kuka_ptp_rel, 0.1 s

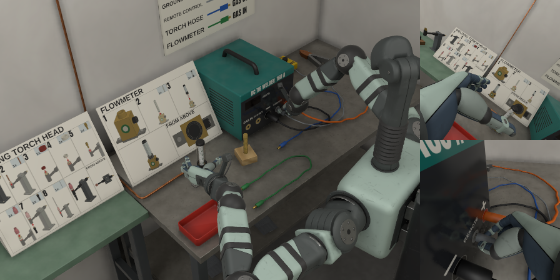R joints 121 20 15 92 43 13 98, 609 -372 62, 73 8 -68, -17 -94 -30, 4, tips 13 28 104, 13 52 105, 6 38 52, -8 36 47. L joints 148 83 46 138 29 25 22, 490 202 296, 51 -83 -23, -83 -54 12, 81, tips 13 10 103, 18 -89 104, 3 -89 105, -11 -90 102. Torso joints 723. Base. Camera -298 1012 1322, 52 -56 -65, -76 -65 -6

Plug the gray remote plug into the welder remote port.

R: PTP_REL {A1 0.25, A2 0.14, A3 -0.10, A4 -0.47, A5 -0.33, A6 -1.43, A7 -1.34}
R: GRIP(0.0)
